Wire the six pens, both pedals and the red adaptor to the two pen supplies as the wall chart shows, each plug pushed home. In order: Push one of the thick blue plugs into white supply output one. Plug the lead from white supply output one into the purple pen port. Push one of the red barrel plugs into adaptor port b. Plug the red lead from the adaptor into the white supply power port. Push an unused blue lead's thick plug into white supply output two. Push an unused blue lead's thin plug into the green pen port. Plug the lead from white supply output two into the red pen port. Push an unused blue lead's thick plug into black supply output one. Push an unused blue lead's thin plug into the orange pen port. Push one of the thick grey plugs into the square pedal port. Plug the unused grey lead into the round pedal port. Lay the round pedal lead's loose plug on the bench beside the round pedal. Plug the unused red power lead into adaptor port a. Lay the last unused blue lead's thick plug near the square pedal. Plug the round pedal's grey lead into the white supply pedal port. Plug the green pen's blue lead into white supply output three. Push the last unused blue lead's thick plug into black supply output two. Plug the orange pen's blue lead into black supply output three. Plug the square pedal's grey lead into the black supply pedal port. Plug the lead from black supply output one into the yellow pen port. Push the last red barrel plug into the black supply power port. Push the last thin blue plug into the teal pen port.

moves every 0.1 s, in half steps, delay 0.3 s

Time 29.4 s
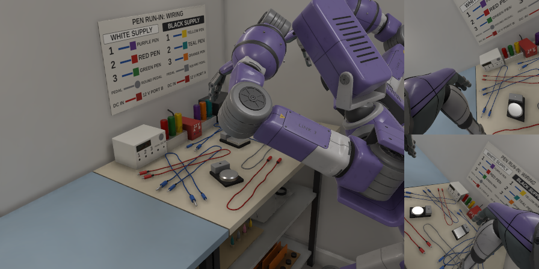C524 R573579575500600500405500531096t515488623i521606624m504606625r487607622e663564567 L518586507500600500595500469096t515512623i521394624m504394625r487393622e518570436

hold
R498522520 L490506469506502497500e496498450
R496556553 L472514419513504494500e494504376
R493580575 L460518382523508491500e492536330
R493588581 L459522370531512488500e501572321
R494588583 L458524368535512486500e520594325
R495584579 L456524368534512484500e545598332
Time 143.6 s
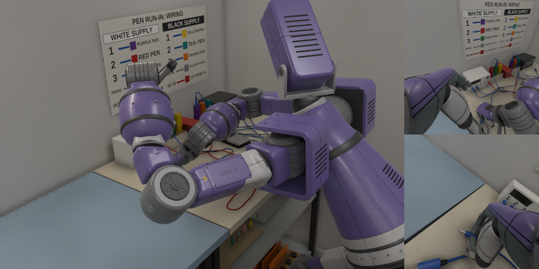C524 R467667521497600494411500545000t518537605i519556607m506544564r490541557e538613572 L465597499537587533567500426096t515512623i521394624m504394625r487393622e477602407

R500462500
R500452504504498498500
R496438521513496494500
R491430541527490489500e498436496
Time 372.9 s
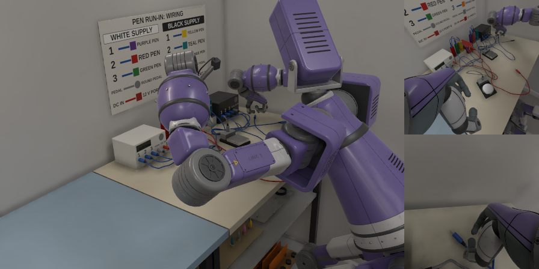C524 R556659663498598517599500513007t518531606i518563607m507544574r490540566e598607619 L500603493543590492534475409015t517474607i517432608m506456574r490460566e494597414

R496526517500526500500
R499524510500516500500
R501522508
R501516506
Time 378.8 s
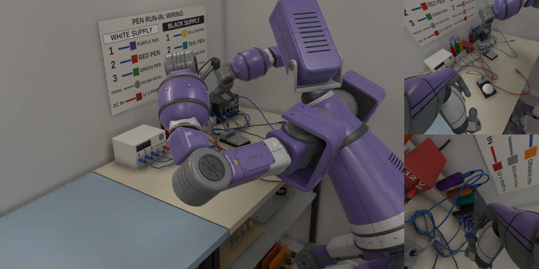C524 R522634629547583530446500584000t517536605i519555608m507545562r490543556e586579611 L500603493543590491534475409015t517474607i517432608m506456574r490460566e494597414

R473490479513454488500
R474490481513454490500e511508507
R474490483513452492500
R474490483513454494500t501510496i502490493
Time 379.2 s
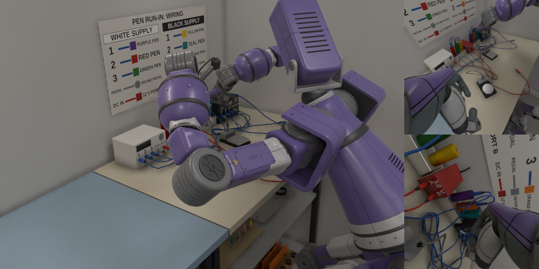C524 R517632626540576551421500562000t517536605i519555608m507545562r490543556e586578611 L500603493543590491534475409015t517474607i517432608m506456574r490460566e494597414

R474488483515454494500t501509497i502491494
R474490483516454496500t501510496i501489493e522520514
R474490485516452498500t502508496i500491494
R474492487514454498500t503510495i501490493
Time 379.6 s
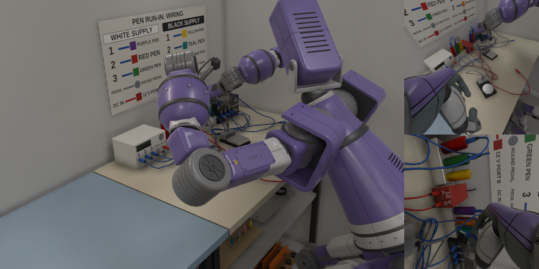C524 R510629623524568570405500532000t517536606i521555608m507545562r490543556e589579613 L500603493543590491534475409015t517474607i517432608m506456574r490460566e494597414

R472488485516454500500i499490493
R472490487516452502500t503512494i499488492
R472490487516452502500t502514493i503486491
R473490489515452504500t502516491i504484489e535508508
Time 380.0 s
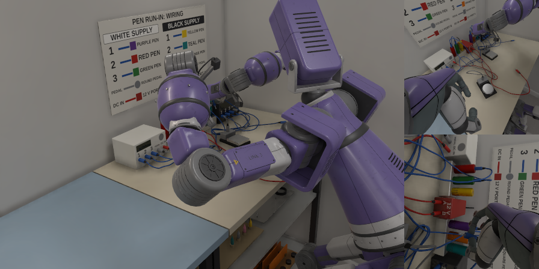C524 R504627620500559581400500499000t517536606i520555607m507545562r490543556e595582615 L500603493543590492534475409015t517474607i517432608m506456574r490460566e494597414

R471490489515452506500t502518489i504483487e533506506
R471490489515452506500t503520488i505481485
R471492491513454507500
R467490492513454509500
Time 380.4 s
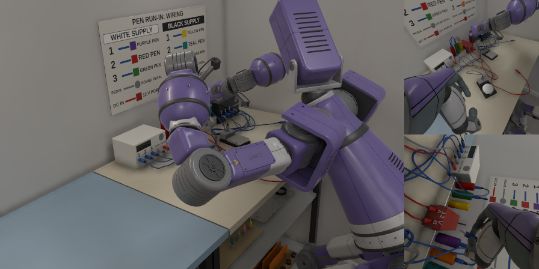C524 R497624617470549582406500465000t518536606i519555608m507545562r490543556e601584617 L500603493543590492534475409015t517474607i517432608m506456574r490460566e494597414

R465490492511452511500
R465490492512452513500
R461492494510452513500
R457492495510452513500
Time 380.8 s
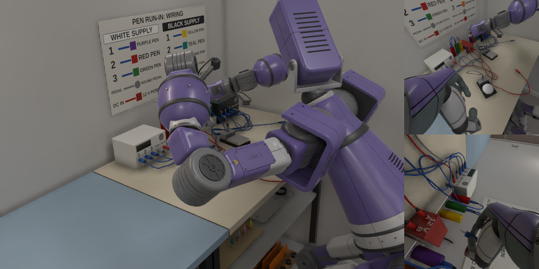C524 R489622614442539572423501437000t518536605i519555607m507545562r490543556e605587618 L500603493543590492534475409015t517474607i517432608m506456574r490460566e494597414

R453494495508454513500
R449498498508454515500
R448508504506454515500t502518490i504482487
R451522510504460514500t501514492i503485489
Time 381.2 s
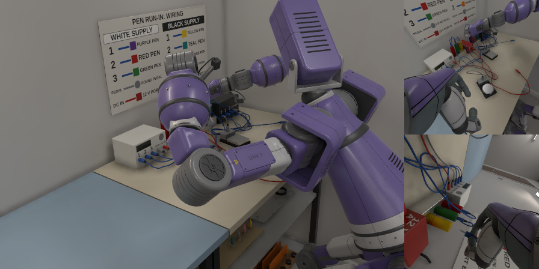C524 R480620612418528549449500414000t518536605i519555607m507545562r490543556e602589618 L500603493543590492534475409015t517474607i517432608m506456574r490460566e494597414

R463530508503476508500t501510495i503488492r500500499
R476532505t501508497i502490494
R490518501500498502500
hold
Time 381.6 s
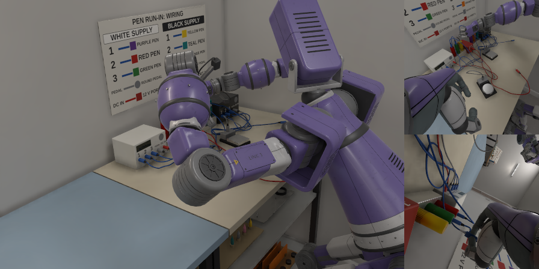C524 R469622612405518524476500403000t518536605i519555608m507545562r490543556e590596617 L499603493543590491534475409015t517474607i517432608m506456574r490460566e494597414

hold
hold
R498502500504500498500
R498506500507500495500
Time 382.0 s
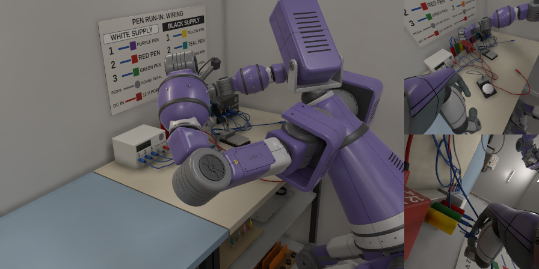C524 R467625613404517522478500402000t518535606i519555608m507545562r490543555e589598617 L500603493543590491534475409015t517474607i517432608m506456574r490460566e494597414

R498510498507500495500
R500514498t501511494i502490494r500500501
R500512500
R500512500
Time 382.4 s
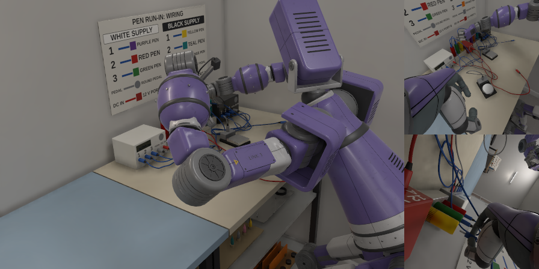C524 R466626613404518523478504403000t518535606i519555608m507545562r490543555e588597616 L499603493543590491534475409015t517474607i517432608m506456574r490460566e494597414

hold
hold
hold
R500502502
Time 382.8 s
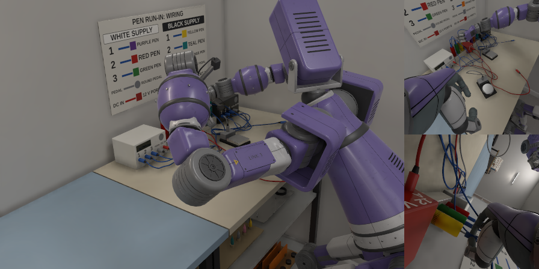C524 R466629613404518523478505403000t518536606i519555608m507545562r490543556e588598616 L500603493543590491534475409015t517474607i517432608m506456574r490460566e494597414

R500504502
R500506502
R500510500i502489493
R500514500t502513493i503487492
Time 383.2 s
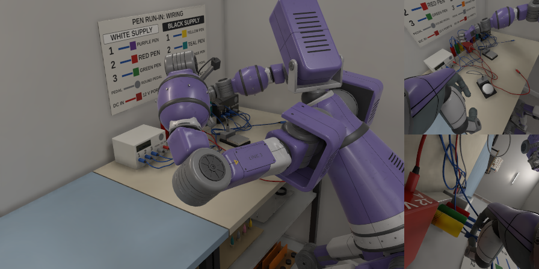C524 R466629613404518523478505403000t518536606i519555608m507545562r490543556e588598617 L500603493543590492534475409015t517474607i517432608m506456574r490460566e494597414

R500516502t502515491i503485490
R500516502t503518490i504483489
R500520502t503519488i504481487
R500522502t504521487i505480485
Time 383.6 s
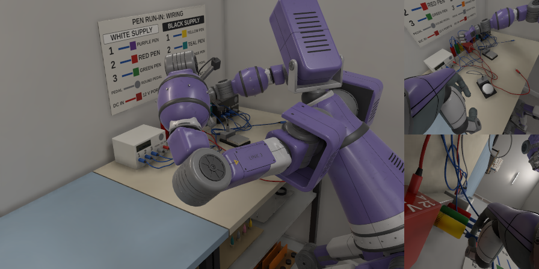C524 R466630613404518523478505403000t517536606i519555608m507545562r490543556e588599617 L500603493543590492534475409015t517474607i517432608m506456574r490460566e494597414

R500524502
R500522502
hold
R500518502
